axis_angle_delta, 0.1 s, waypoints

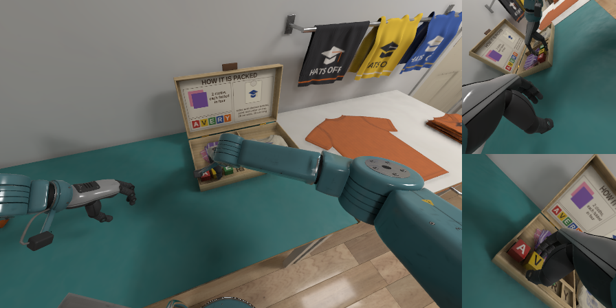R 525 127 839, 0 0 -100, 88 48 0, 37, tips 15 21 124, 21 73 126, 4 73 125. L 324 351 877, 0 0 -100, -89 45 0, 47, tips 15 -16 124, 22 -78 125, 4 -78 125. Base. Head 10 47. Camera 161 13 1327, 68 12 -73, 17 -99 0

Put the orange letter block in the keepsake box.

right position: 0.0 0.0 0.8; gripper: 3.9; thumb: 0.0 -0.1 0.0; index: 0.0 0.0 0.0; middle: 0.0 0.1 0.0
left position: 0.0 -0.1 0.0; gripper: 4.6; thumb: 0.0 0.0 0.0; index: 0.0 0.0 0.0; middle: 0.0 0.1 0.0
base: 0.0 0.0 0.0
